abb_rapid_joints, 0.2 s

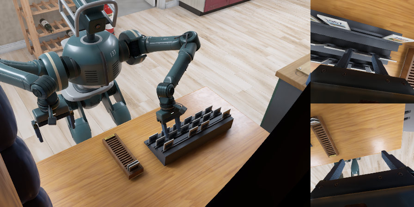R joints -19 127 34 105 -54 89 -148, 394 -326 1005, 0 0 -100, 0 -100 0, 110. L joints 113 32 -118 104 -93 65 -109, 518 133 843, 34 0 -94, 1 -100 0, 59. Torso joints 251. Base. Camera 1162 -457 1772, -60 45 -66, 58 82 3
T_ROB_R: MoveAbsJ [-19.3,126.9,33.5,105.0,-54.3,89.4,-148.2], vmax, fine, tool0;
T_ROB_R: g_MoveTo 110.0;
T_ROB_L: MoveAbsJ [113.4,32.5,-117.6,103.5,-93.3,64.5,-108.6], vmax, fine, tool0;
T_ROB_L: g_MoveTo 58.7;
Set_torso [251.3];
Set_base [0.0,0.0,0.0];

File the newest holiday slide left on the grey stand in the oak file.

T_ROB_L: g_MoveTo 47.9;
Set_base [-0.2,0.2,0.0];
